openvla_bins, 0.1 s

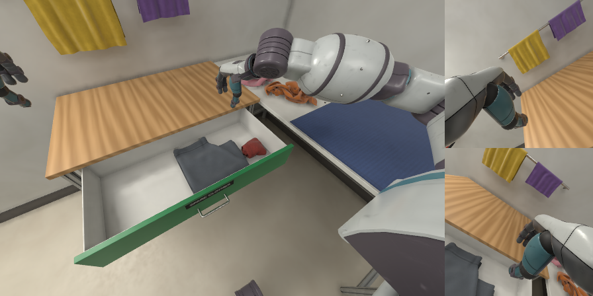R 20 -201 613, -12 48 87, -50 -79 37, 61, tips 22 17 153, 30 98 154, 6 99 155. L -499 -145 389, -21 29 93, 45 88 -17, 50, tips 21 -23 154, 30 -93 155, 6 -93 154. Base. Head -30 50. Camera 661, 0 -64 -77

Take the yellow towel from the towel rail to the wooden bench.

116 118 119 130 126 130 127 128 126 128 128 131 128 128 128 128 129 122 125 129 127 129 109 128 128 128 128 128 128 128 128 128 128 128 128 128 128
